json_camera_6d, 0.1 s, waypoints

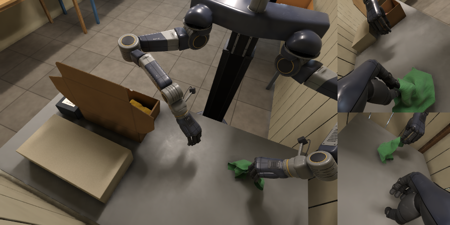R 98 105 847, -4 58 81, 73 57 -38, 30, tips 15 24 125, 21 69 125, 4 70 126, -13 70 122, -27 72 109. L 354 238 754, -3 59 81, 95 28 -17, 0, tips 13 -39 124, 22 -49 125, 5 -51 125, -13 -47 122, -28 -49 110. Base. Camera 1642, 4 -59 -81
{"right": {"position": [0.098, 0.105, 0.847], "rotation": [0.685, -0.576, 0.446, 0.727, 0.571, -0.380], "gripper": 0.030, "thumb": [0.015, 0.024, 0.125], "index": [0.021, 0.069, 0.125], "middle": [0.004, 0.070, 0.126], "ring": [-0.013, 0.070, 0.122], "little": [-0.027, 0.072, 0.109]}, "left": {"position": [0.354, 0.238, 0.754], "rotation": [0.325, -0.758, 0.565, 0.945, 0.282, -0.165], "gripper": 0.000, "thumb": [0.013, -0.039, 0.124], "index": [0.022, -0.049, 0.125], "middle": [0.005, -0.051, 0.125], "ring": [-0.013, -0.047, 0.122], "little": [-0.028, -0.049, 0.110]}, "base": [0.000, 0.000, 0.000]}

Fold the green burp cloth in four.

{"right": {"position": [0.098, 0.104, 0.848], "rotation": [0.685, -0.576, 0.446, 0.727, 0.571, -0.381], "gripper": 0.030, "thumb": [0.015, 0.025, 0.125], "index": [0.021, 0.069, 0.126], "middle": [0.004, 0.070, 0.126], "ring": [-0.013, 0.070, 0.122], "little": [-0.027, 0.072, 0.109]}, "left": {"position": [0.354, 0.229, 0.742], "rotation": [0.325, -0.758, 0.565, 0.945, 0.283, -0.164], "gripper": 0.000, "thumb": [0.020, -0.075, 0.105], "index": [0.018, -0.028, 0.115], "middle": [0.005, -0.041, 0.120], "ring": [-0.013, -0.048, 0.122], "little": [-0.028, -0.050, 0.110]}, "base": [-0.001, -0.001, 0.000]}
